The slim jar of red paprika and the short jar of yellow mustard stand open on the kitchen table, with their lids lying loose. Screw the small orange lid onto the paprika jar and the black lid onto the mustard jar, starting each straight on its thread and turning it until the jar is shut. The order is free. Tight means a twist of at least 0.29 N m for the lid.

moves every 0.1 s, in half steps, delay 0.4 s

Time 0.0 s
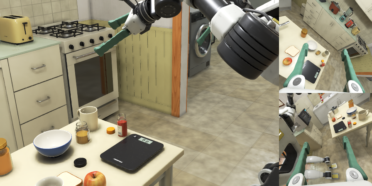C522 R581584619457537418426538556124e679590697 L470554509426550546527459587124e554537409

hold
R500504500 L500504500
R500514500e500514500 L500516500e510496499
R500528500e498528502 L500528500e518498497
R500540500e500540502 L500540502e520506499
R500548500e502544502 L500548502500500500500e520512497
R500548500e502544502 L500548500e518518499
R500546500e500544502 L500546500e516522499
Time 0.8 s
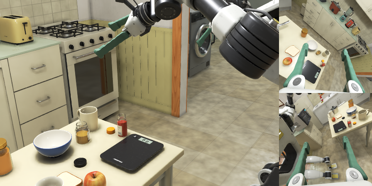C522 R581586619457537418426538556124e679591697 L470556508426550546526459587124e555537409

R498542502e498542504 L498542500e512524501
R500540500e498542504 L500540500e510526501
R500542500e498542504 L500542500e512526501
R500542500e498544504 L500542500e510528501
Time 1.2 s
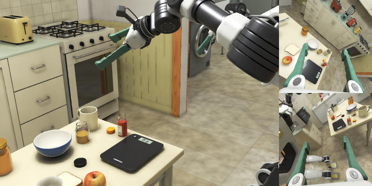C522 R581597619457537418426538556124e680600697 L470567509426550545526459588124e559539408

R500542500e498544504 L500542500e510530503
R500540500e498544504 L500540500e510530503
R500542500e498544504 L500542500e510530503
R500542500e498544504 L500542500e512528503
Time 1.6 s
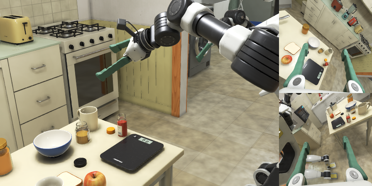C522 R581606619457537418426538556124e679609698 L470576509426550545526459588124e561545408

R500542500e498544504 L500542500e512528503
R500538500e496542506 L500538500e512528503
R500536500e496542506 L500534498e514528505
R500528500e492540508 L502528498e516526505
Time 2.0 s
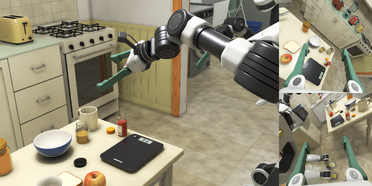C522 R581615619457537418426538556124e679619698 L470585509426550545526459587124e564551409

R500516500e494526506 L502516500e514514505
L502504500e508502502
Le502498500
hold
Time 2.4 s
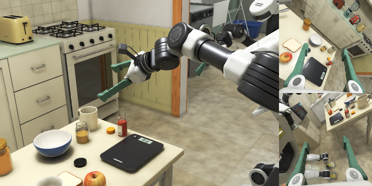C522 R581623619457537418426538556124e678628700 L470593509426550545526459587124e566557410

hold
R500502500
R494502500500500500460 L496506504
R480502499502502500500 L490516507
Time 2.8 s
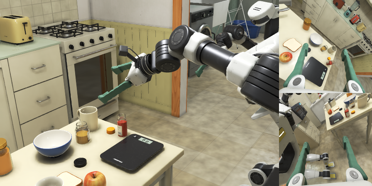C522 R581624619457537418426538556124e677631701 L471594508426550545526459587124e568559410

R454502497504506502500 L477534517
R420504493508510504500 L462558530
R397506486510512505500 L450576539500500500460
R387506471512516507500 L443586543500500500460
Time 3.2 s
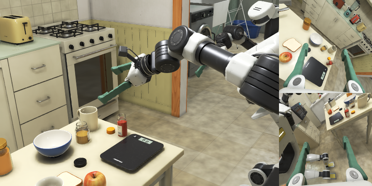C522 R581624619457537418426538556124e677631700 L470595509426550546526459587124e567559410

R390504458514520509500 L444588541500500500460
R399502442515522511500 L442586539498500496460
R411500439513522511500 L446578531495500490462
R431500450510518509500 L461560514489498481500
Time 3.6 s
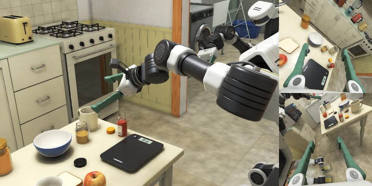C522 R563625617450540423429532563084e663631699 L461608516427551546526459587124e555564413

R450500465508514508500 L478544497485496475500
R458500472508512508500 L487536487486496471500
R458500472506512506500 L487536487484496471500e430588566
R465500478504510504500 L488530491487498477500e442560565
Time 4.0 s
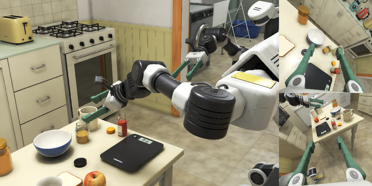C522 R542625605438543435437521574084e643631692 L450626523430556544524460589074e537578420

R477500487504506504500 L494518498491498483500e461526546
R486500493 L500512496491498487500e474504531
R488500493502504502500 L498508496493498490500e483488519
R484502493 L496512496493498490500e487482513
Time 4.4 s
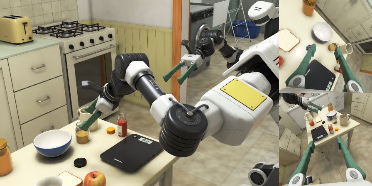C522 R533625598431543442442515580084e633631686 L446633521442573537515465593071e524595430

R484500491502504502500 L496512496495498490500e487478515
R484500493 L496512498495500490500e487476515
R486500493502504502500 L498510496495500490500e491472510
R484500493502504502500 L496510494494498492500e489472513
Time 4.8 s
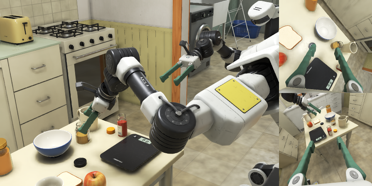C522 R529625596428543445444512582084e630630683 L446636520449580532511469594071e518598437

R484500491 L496512496495498490500e489474513
R484502493502502502500 L496514496495498490500e489474513
R484500493502504504500 L496512496495498490500e489474513
R486500493 L498510496493500490500e491474516
